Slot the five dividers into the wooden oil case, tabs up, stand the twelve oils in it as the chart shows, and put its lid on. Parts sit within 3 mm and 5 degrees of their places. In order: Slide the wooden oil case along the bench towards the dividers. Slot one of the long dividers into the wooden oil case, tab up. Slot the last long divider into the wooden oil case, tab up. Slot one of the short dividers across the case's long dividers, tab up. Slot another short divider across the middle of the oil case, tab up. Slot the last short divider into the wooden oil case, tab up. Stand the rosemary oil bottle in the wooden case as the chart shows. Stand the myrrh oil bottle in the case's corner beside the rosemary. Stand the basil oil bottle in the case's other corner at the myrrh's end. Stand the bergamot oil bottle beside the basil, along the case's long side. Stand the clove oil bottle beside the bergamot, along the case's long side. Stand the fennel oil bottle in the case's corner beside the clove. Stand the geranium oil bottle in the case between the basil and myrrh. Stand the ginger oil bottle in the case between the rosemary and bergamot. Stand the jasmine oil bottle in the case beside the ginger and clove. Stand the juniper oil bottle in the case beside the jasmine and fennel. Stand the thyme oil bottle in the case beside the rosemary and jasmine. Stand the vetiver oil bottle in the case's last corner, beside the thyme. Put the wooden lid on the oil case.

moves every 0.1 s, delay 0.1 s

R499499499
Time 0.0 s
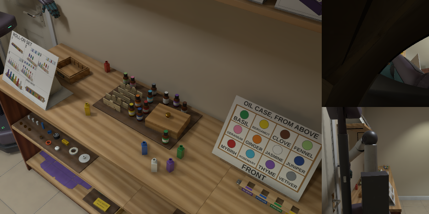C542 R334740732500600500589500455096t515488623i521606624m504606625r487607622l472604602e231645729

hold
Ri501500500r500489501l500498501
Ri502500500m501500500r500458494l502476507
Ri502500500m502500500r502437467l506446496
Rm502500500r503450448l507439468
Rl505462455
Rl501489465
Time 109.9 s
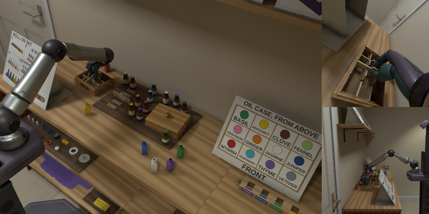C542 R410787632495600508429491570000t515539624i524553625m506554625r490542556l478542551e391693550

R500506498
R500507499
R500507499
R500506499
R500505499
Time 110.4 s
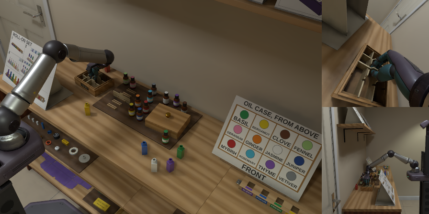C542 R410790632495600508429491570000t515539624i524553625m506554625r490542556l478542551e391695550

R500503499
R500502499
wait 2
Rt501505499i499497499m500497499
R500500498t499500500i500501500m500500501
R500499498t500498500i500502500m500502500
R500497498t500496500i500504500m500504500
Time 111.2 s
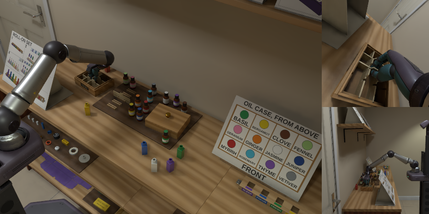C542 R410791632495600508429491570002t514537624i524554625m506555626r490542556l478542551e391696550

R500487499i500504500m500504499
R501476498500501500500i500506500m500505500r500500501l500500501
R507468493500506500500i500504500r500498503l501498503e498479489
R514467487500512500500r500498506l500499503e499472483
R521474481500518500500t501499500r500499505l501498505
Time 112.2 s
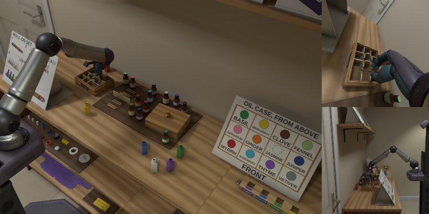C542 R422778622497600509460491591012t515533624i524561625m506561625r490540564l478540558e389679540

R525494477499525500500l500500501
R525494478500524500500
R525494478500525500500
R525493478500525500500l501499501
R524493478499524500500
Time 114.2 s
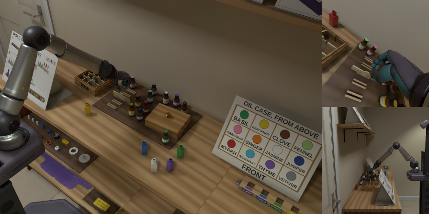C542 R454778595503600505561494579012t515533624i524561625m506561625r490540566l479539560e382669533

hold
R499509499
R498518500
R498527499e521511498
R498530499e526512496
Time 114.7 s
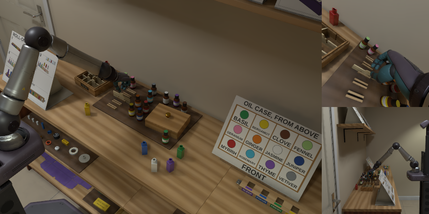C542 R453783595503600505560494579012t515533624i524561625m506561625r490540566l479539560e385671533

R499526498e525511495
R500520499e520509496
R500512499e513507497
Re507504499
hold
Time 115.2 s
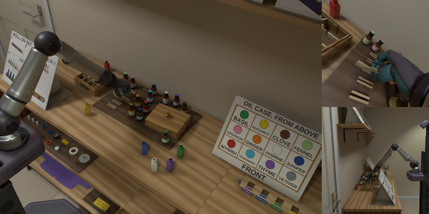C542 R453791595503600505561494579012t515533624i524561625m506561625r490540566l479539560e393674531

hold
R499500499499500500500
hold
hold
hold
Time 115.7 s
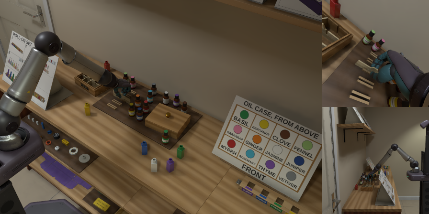C542 R453791595503600504560495579012t515533624i524561625m506561625r490540566l479539560e393674532

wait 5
R499500500
hold
hold
R500499499t500503501i500495500m500495500
hold
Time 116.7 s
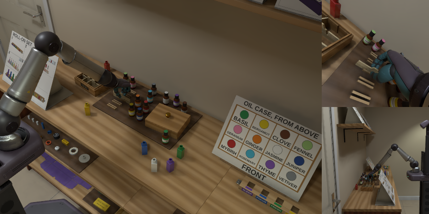C542 R453791595503600504560495579011t515534624i524560625m506560625r490540566l479539560e393674532

Rt500504500i500495500m500495500
Rt500506500i500495500m500494500
Ri500495500m500495500
Rt500501499i500498499m500499499
Rt500506498i499498499m500498498l500500499
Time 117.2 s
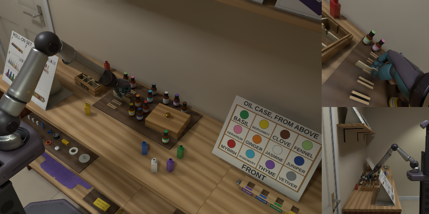C542 R453791595503600504560495579001t515537625i524553626m507554626r490540566l479539560e392674532

Rt501510496i499497498m499496497r500500497l500500497
Rt501512495i499495498m499495497
Rt501511496r500500497l501500497
R499493499501500500500t501511496i499494498m500494498r500500497l501501497
R499483499r500500497
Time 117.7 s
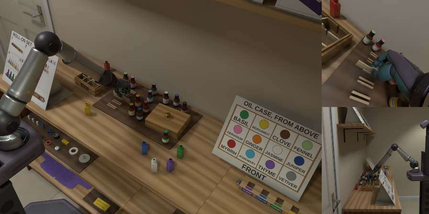C542 R453790595503600504560495579000t515539624i524553625m506554625r490540562l479539556e392674532

R496473502501496500500r500500497l500500498
R491468506500490500500r500500497l500500498
R485471511500484500500
R482479515500479500500
R480486517500476500500r499501498l500501498e501499497
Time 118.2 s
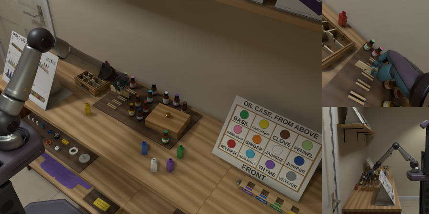C542 R449780599503600505548494587000t515539624i524553625m507553625r491540558l479540553e386670532

R481490517500475500500e506502498
R481492517500475500500
R480492517500475500500r500502499l500501499
R480493517500475500500
R480492517500475500500
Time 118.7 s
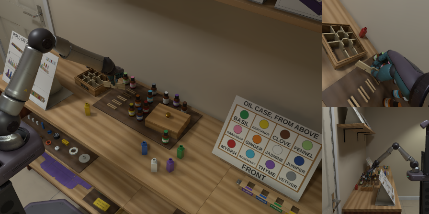C542 R441777606501600505515494599000t515539624i524553625m507553626r490542556l478541551e388671532

R481492517500475500500
R481492516500475500500
R481493516500475501500
R481492516501475501500
R481492517501475501500
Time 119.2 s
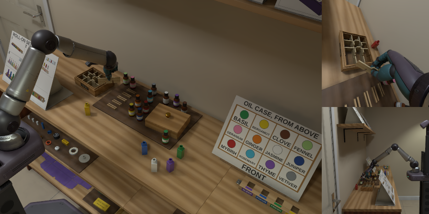C542 R434774614499600505480495598000t515539624i524553625m507553626r490542556l478541551e390674535

R481492517501475500500
R480492517500475500500e508516510
R480492517500475500500
R480492517500475500500
R480492517500476500500
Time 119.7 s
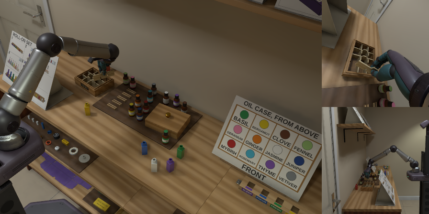C542 R426771621498600505447494585000t515539624i524553625m507553626r490542556l478541551e392680539

R480497517500477500500
R483505515500480500500
R488512511500485500500
R492516506500491501500
R496515502
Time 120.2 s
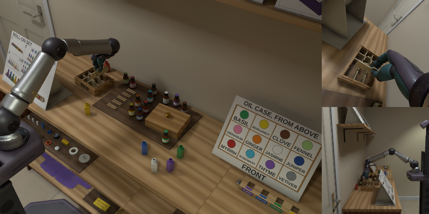C542 R420773627496600504427495568000t515539624i524553625m507553626r490542556l478541551e394689545

R499510499
R500505499
hold
Rt502511497i498494498m499494497r500501500
hold
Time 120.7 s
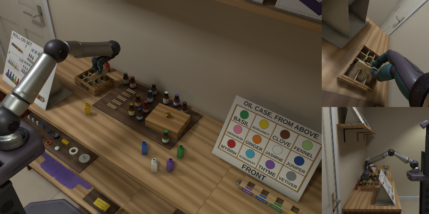C542 R419776627496600504426494567000t515539624i524553625m507553625r490543556l478541551e394691546

hold
hold
hold
hold
R500499498
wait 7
R497500495501499500500
R495501491502498501500
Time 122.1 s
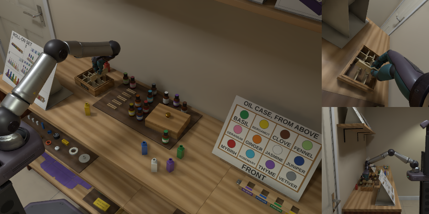C542 R419776627496600504426494567000t515539624i524553626m506553625r490543556l478541551e394691546

R494502491
R496503493
R498505496
R499506497
R500505498
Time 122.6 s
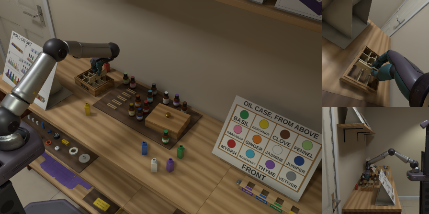C542 R418777625495600506425492566000t515539624i524553626m506553625r490543556l478541551e394689545

R500503498
hold
hold
R500500499
hold
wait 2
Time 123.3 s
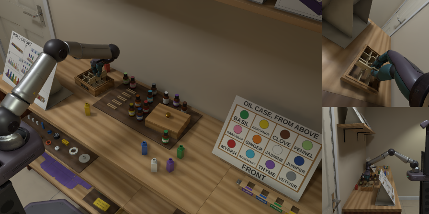C542 R418779625495600506425492566000t515539624i524553626m506553625r490543556l478541551e394690545

hold
R499500498
R499501498
R500502498
R500504499
R500505499
R500505499
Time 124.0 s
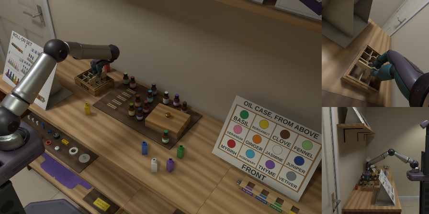C542 R418780625495600506425492566000t515539624i524553626m506553625r490543556l478541551e395691545

R500504499
R500503498
R500502498
hold
hold
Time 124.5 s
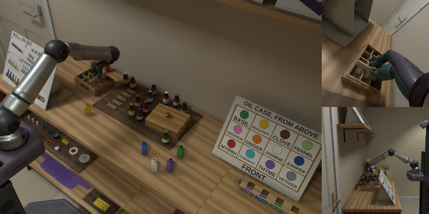C542 R418782625495600506425492566000t516539624i524553626m506553625r490543556l478541551e395691545

Rt501511496
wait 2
R500500499
R500503499
R500505499
R500506499
R500506499
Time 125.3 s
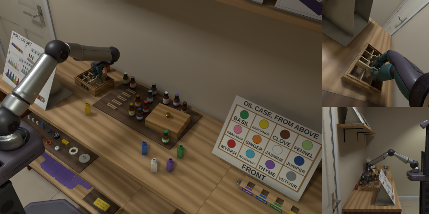C542 R418783625495600506425492566000t515539624i524553625m506553625r490543556l478541551e395692546

R500506499
R500506499
R500506499
R500507499
R500507499
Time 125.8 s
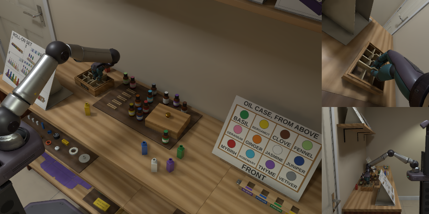C542 R418786625495600505425492566000t515539624i524553625m506553625r490543556l478541551e396694547

R500507499
R500506499e505506500
R500506498
R500506498
R500506498
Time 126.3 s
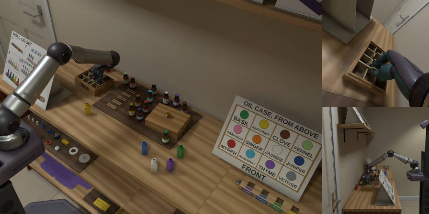C542 R418789625495600506425492566000t515539624i524553625m506553625r490543556l478541551e397695547

R500506499
R500504499
R500502499
hold
hold
hold
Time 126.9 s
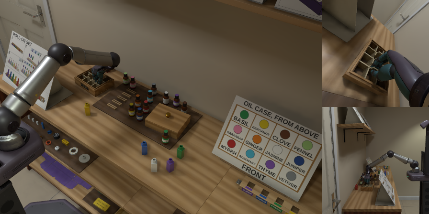C542 R418791625495600506425492566000t515539624i524553625m506553625r490543556l478541551e397696547

Rt500508497i499496498m500496498
R500499499t500503499i500499499m500499499
Rt500499500i500501500m500501500
R500496499t500497500i500503500m500503500
R500486499t500495500i500505500m500505500
R502475497500501500500t500486500i500515500m500515500r500498503l500499503
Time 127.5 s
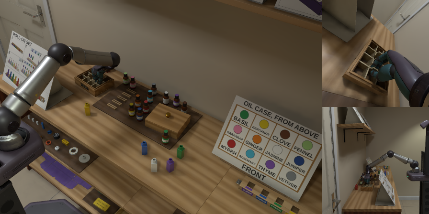C542 R418790625495600505425492566006t515535624i524556625m506556625r490543556l478541551e397696547

R514466492500506500500t500490500i500513500m500513500r500497504
R530464485499512500500i500508500m500508500r500499505l501498506
R546468478499518500500r500499503l500499503
R556475474499522500500e513485479
R560481472499524500500r500500502l500500502e515489480
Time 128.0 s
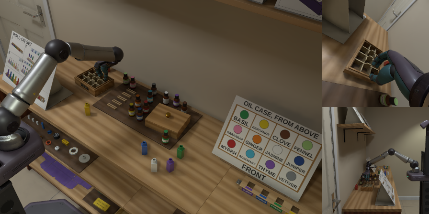C542 R430777619496600505437493578028t515525624i524568625m506568625r490540562l478539556e398688541

R562484471498525500500r500500502e515492481
R562485471498525499500r500500502
R562484472498526499500r500500502l501500502
R562484472498526499500r500500502
R561485472498526499500r500500502
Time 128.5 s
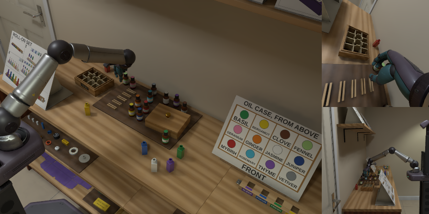C542 R455771608498600504469496595028t515525624i524568625m506568625r490540565l479539559e403685534

R561485472498525499500
R561485472499525499500e514505490
R562485471499525499500e516508490
R561487472498525499500e516511491
R556494474498523499500
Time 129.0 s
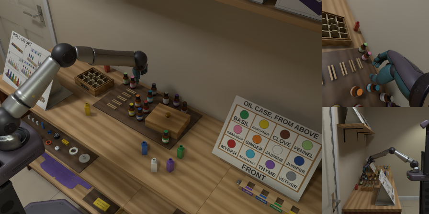C542 R480766596499600502504498600028t515525624i524568625m506568625r490540566l479539559e408687530

R547503478499519499500
R531510485499512499500
R516514492
R505512497
R500509499500501500500
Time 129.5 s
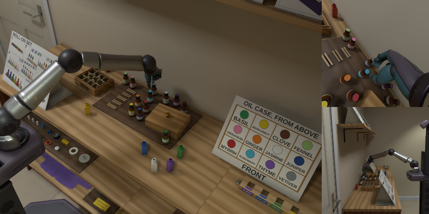C542 R493769590500600500521500598028t515525624i524568625m506568625r490540566l479539559e413693529

hold
hold
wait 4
R498499500
hold
hold
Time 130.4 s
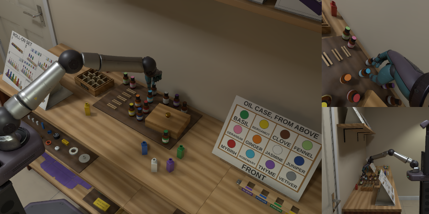C542 R493770590500600500521500598028t515525624i524568625m506568625r490540566l479539559e413693529

hold
hold
R498507500
R497515501
R497523502
R498526501
